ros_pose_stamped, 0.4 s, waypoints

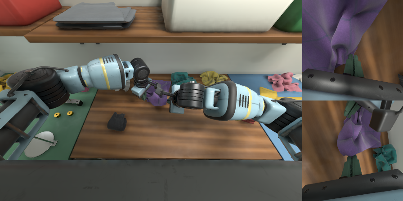R 491 -94 855, 52 11 -84, 85 -8 52, 2. L 558 43 793, 3 -3 -100, -82 57 -4, 2. Base. Head 0 54. Camera 197 0 1268, 58 0 -81, 0 -100 0
right_pose: {position: {x: 0.4909, y: -0.0942, z: 0.8551}, orientation: {x: 0.696, y: 0.662, z: 0.238, w: 0.145}}
right_gripper: {position: 0.0023}
left_pose: {position: {x: 0.5578, y: 0.0430, z: 0.7934}, orientation: {x: -0.464, y: 0.885, z: -0.021, w: 0.006}}
left_gripper: {position: 0.0018}
base: {forward: 0.0000, left: 0.0000, turn_left: 0.000}
head: {pan: 0.002, tilt: 0.949}

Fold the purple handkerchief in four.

right_pose: {position: {x: 0.4912, y: -0.0987, z: 0.8555}, orientation: {x: 0.695, y: 0.661, z: 0.240, w: 0.148}}
right_gripper: {position: 0.0000}
left_pose: {position: {x: 0.5466, y: 0.0452, z: 0.8084}, orientation: {x: -0.516, y: 0.852, z: -0.064, w: 0.061}}
left_gripper: {position: 0.0000}
base: {forward: 0.0000, left: 0.0001, turn_left: 0.000}
head: {pan: 0.001, tilt: 0.948}
